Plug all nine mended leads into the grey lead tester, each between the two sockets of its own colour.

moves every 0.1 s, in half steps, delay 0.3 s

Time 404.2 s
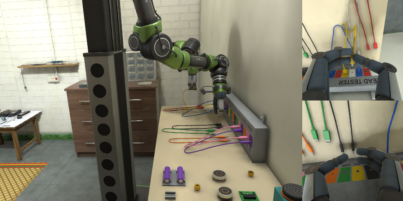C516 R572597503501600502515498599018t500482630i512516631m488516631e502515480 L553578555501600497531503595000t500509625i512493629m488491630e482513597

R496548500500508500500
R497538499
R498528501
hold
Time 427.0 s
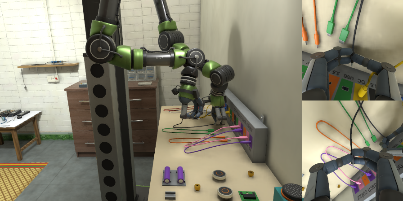C516 R537587469522597512570475567000t500492626i512507630m488509630e453513466 L569605494501599483492517598000t500507625i512491630m488490630e523513551

hold
R499496503499498498500 L497490504500502500500
R502490504501496497500 L497480508499506498500
R505484504503490496500 L497464515496510497500
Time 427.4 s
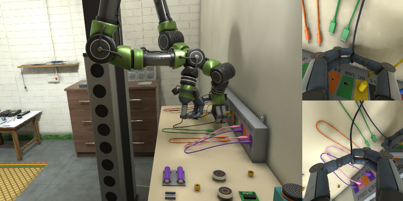C516 R538587469522597512570475567000t500492626i512507630m488509630e453513466 L569603494501599484492516598000t500507625i512491630m488490630e523513551

R508478507504486498500 L496448522494514497500
R514474513505478497500 L493426533491518496500
R525474521507472496500 L489410547490524494500
R538478534508464498500 L481404571490530494500
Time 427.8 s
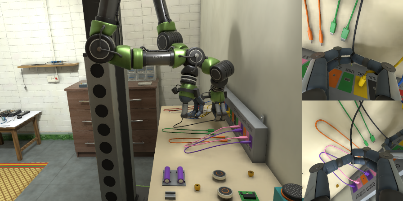C516 R538586469523596514568474568000t500492626i512507630m488509630e453513466 L569600496501599483495517598000t500507625i512491630m488490630e522514553

R550486548509458500500 L470410597490536494500
R563492564507454501500 L454430619494540492500
R575498578505452504500 L443448632498540492500
R584500598501450506500 L431464631503540492500
